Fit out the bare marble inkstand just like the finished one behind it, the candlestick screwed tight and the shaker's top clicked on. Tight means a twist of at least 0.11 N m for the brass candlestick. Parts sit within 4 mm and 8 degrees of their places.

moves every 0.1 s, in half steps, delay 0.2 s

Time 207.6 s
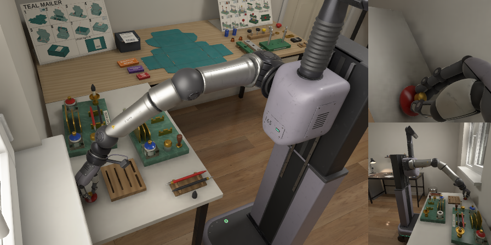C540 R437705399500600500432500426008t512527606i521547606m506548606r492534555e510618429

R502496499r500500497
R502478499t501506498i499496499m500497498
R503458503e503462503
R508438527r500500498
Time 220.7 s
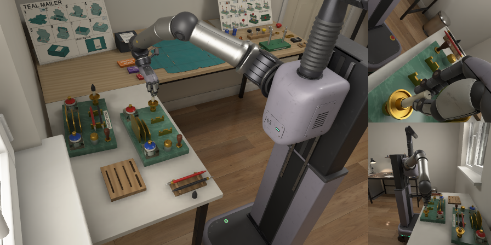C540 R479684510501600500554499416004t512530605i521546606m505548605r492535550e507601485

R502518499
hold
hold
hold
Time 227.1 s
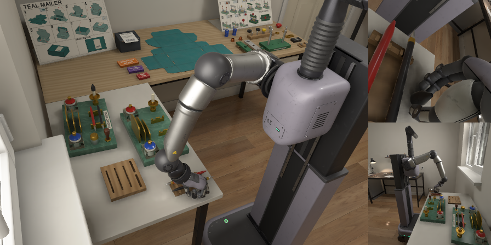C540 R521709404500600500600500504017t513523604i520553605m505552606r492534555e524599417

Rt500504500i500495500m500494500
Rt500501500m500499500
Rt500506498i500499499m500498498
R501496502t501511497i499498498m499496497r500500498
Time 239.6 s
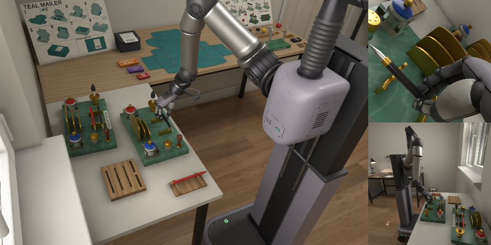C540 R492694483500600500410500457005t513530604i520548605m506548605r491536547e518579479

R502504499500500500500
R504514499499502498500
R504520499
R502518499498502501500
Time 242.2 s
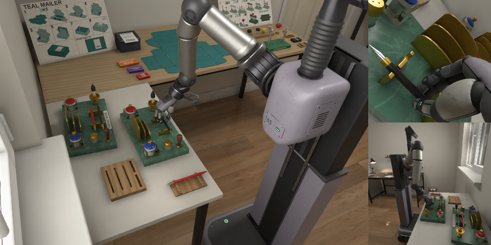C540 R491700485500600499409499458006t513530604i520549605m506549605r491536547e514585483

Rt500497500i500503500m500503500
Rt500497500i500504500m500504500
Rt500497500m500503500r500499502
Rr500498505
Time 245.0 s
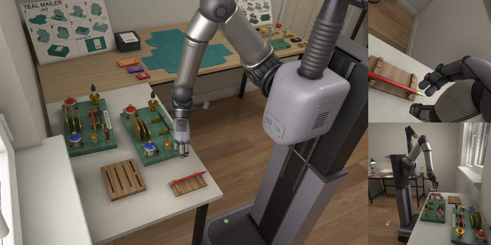C540 R511685426500600500508500400020t512523605i520556605m506556605r491534555e526570449

R512550465498456501500
R507560481498460501500e457556476
R504560492500466500500e459556481
R503540497500478500500
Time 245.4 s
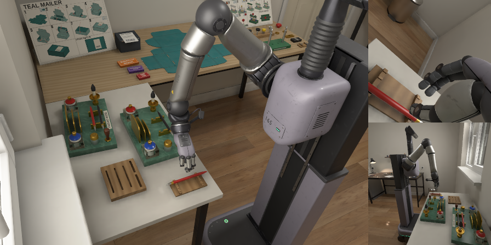C540 R514693419500600500535500406020t512523605i520556605m506556605r491534555e521578442

R502518499
hold
hold
hold
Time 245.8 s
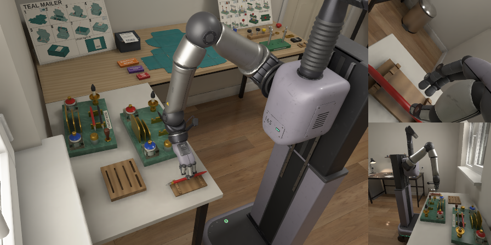C540 R514698419500600500544500410020t512523605i520556605m506556605r491534555e518583440

hold
R503518501500502500500
R506538505500504500500t500505500i500496500m500496500
R506548505i500495500
R503542501t500505500i500495500m500495500
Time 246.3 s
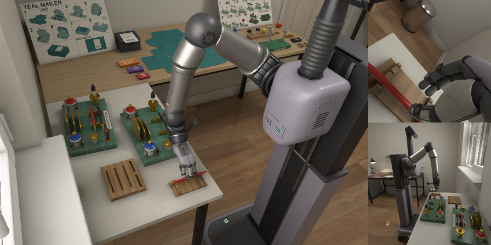C540 R514701419500600500543500410018t512524605i520555605m506555605r491534555e516585441

R502526499t500505500i500495500m500495500
R502512499t500505500i500495500m500495500
R502502499t500499500i500495500m500495500
Rt500503498i500498499m499499499
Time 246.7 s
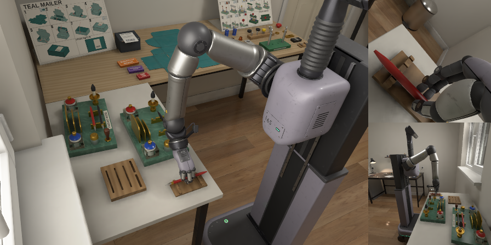C540 R514707419500600500542500409007t512529605i520549606m506549606r491534555e513590441

Rt501509497i499497498m499498498r500500499
Rt502514496i499497498m499497498r500500498
Ri499496498m500496498
R502488499i499494498m500495498r500500498
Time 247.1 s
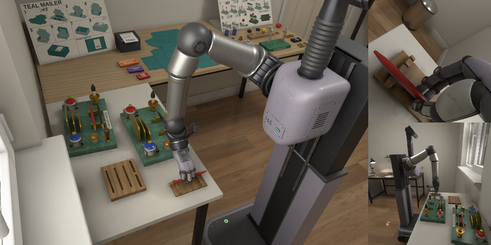C540 R514707419500600500542500409006t512530604i520548605m505549605r491534554e512590441

R502470499r500500498
R500448500498492501500t501510496r500500498
R500430500497478499500r500500498
R495428510495466497500
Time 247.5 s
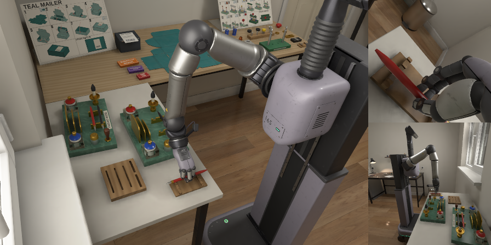C540 R514702419500600499543499410005t513531604i520548605m505549605r491534552e515586441

R488440529494460495500r500501498
R477456547494458494500
R469470564496456493500
R464480574496456493500r500501498
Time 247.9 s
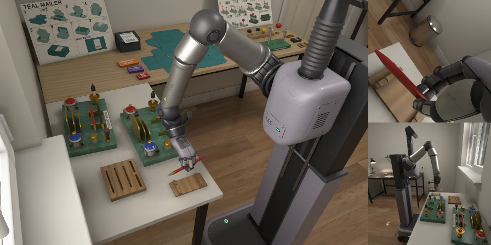C540 R512691424503600496563495422005t513530604i520548605m505549605r491535549e520580440

R463484576496456493500
R463484576496458493500e474520525
R463484576496458493500e476520524
R463484576498458492500e477522522
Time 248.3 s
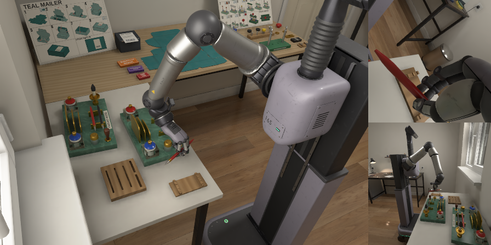C540 R505688439509599494583489445005t513530604i520548605m505549605r491536547e517583443

R463484576498456492500e480530504
R463484576498456494500e483536486
R462484574498456494500e484542474
R462484574500458492500e485546471
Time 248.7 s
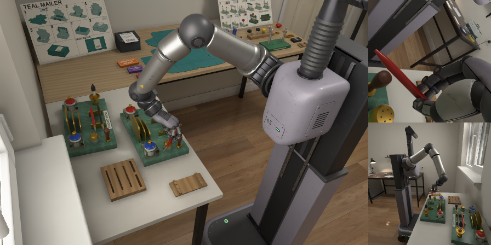C540 R499685452514599495593485466005t513530604i520548605m505549605r491536547e513588444

R462484574500458492500e484550476
R464484574500458492500e487552477
R464484574500456492500e487554479
R466492567500456494500e488554481
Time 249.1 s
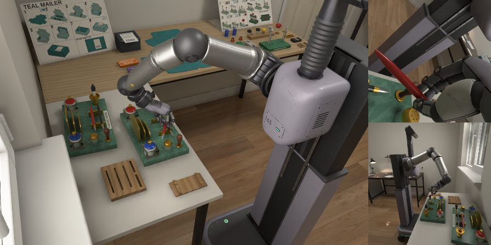C540 R492683466520598498598480492005t512530604i520548605m505549605r491536547e510597440

R470504558502456493500e489554485
R476520545502456493500e489558485
R485540532501456491500e497564476
R493552519502460493500e503568468
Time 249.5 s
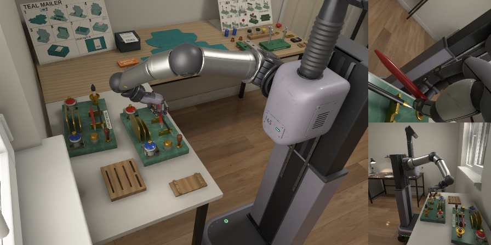C540 R486683477525597505595475518005t512530604i520548605m505549605r491536547e508607437

R498558507503464495500e506566467
R500548500501474497500e508554472
R502528499501486497500
hold
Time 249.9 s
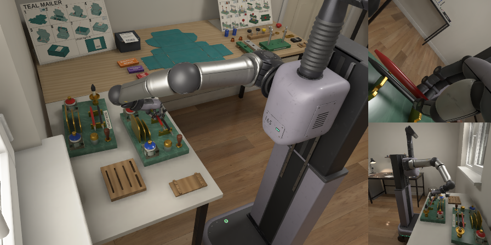C540 R485693480527596511587471539005t512530604i520548605m505549605r491536547e508618432

hold
hold
R503510501501500502500
R501520504503498503500e499522496
R501522504e501526497
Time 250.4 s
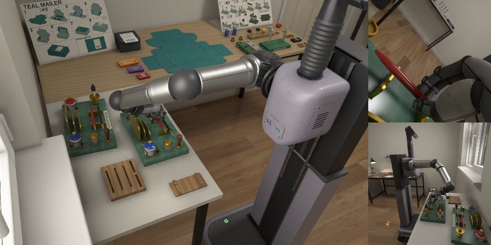C540 R485694480527595513586470541005t512530604i520548605m505549605r491536547e508620431

R503516501
R502512499
R502512499
R502512499
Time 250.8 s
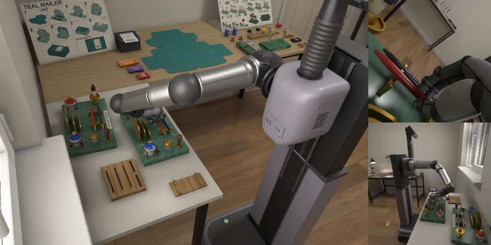C540 R485698481526596514586471541005t512530604i520548605m505549605r491536547e509624431

R502510499
R502506499
hold
hold
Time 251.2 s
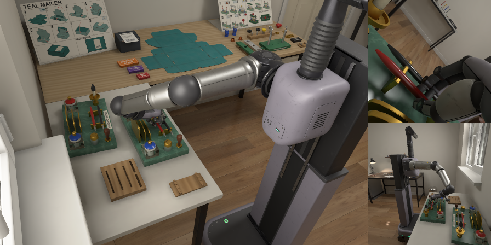C540 R485700481526596514586471541005t513530604i520548605m505549605r491536547e508625432

hold
Rt500505499i499497499m500497499
Rt500501500i500499500m500499500
Rt500499500i500502500m500502500
Rt500498500i500503500m500503500
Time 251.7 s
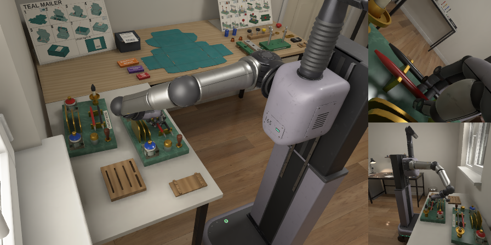C540 R485700481526596514586471541006t512530604i520548605m506549605r491536547e508625432

Rt500497500i500504500m500504500
hold
Rt500498500i500502500m500502500r500499503
Rt500498500r500499504
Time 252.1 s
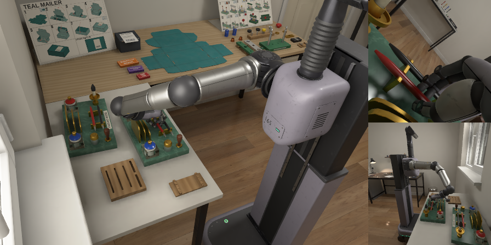C540 R485701481526596514586471541012t512527604i520552605m506552605r491536547e508625432

Ri500501500r500499505
Rr500499504
Rr500499504
hold
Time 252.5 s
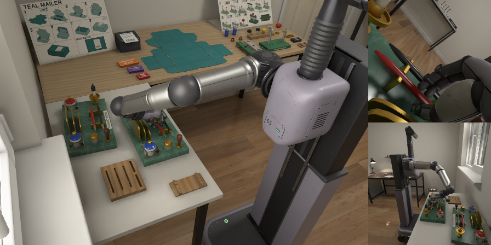C540 R485701481526596514586471541016t512525604i520554605m506554605r491535552e508625432

R506482500500504500500
R511454503499508503500e505472490
R523428506496516508500
R535416512496526514500
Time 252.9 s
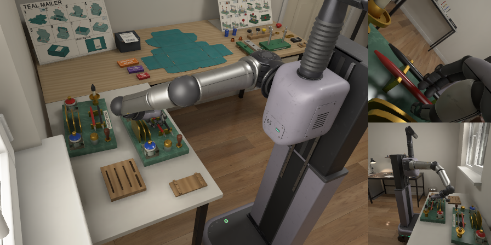C540 R486698481526596513587471539016t512525604i520554605m506554605r491534555e509623431

R545416517495534516500
R550416518495538518500
R550416518495538518500t501492500i499508500m500509500
R551416518495538518500t501483500i499517500m500517500
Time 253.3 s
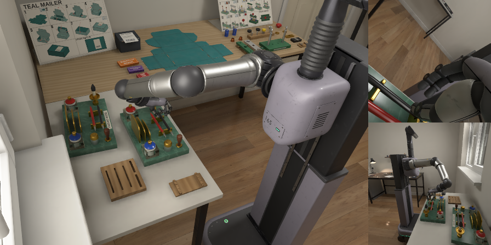C540 R491685483520598507594479526016t512525604i520554605m506554605r491534555e511610429

R551416518497538518500t500476500i500523500m500523500
R551416518499538517500t500480500i500519500m500519500
R547422517499536517500
R542434514498530515500
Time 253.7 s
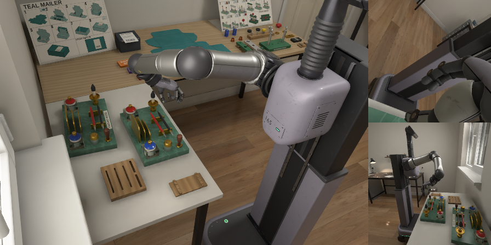C540 R501668487507600501600493500061t513503605i520577606m506576606r491534555e515597430

R530454510499522511500
R516476504
hold
hold
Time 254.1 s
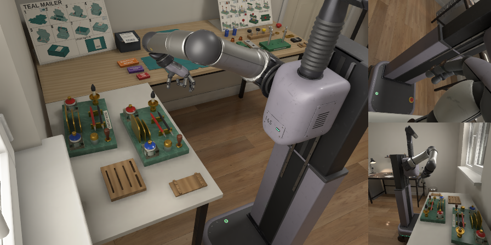C540 R506659489500600500599500485070t513498605i520581606m506581605r491534555e519589431

R501498497
hold
hold
R502498499
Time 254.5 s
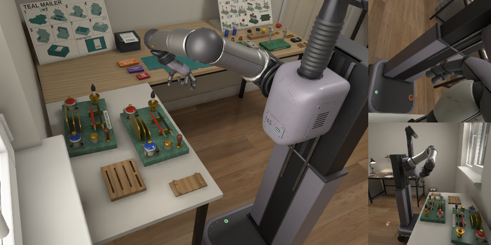C540 R506659489500600500599500485070t513498605i520581606m506581605r491534555e519589430

hold
hold
hold
hold
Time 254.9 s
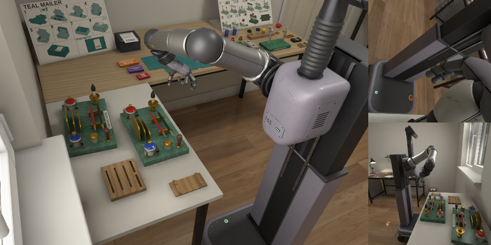C540 R506659489500600500599500485070t513498605i520581606m506581605r491534555e519589431

hold
hold
hold
hold
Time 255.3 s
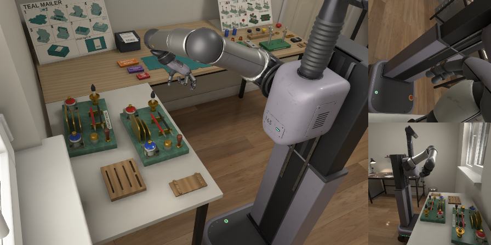C540 R506659489500600500599500485070t513498605i520581606m506581605r491534555e519589431

done
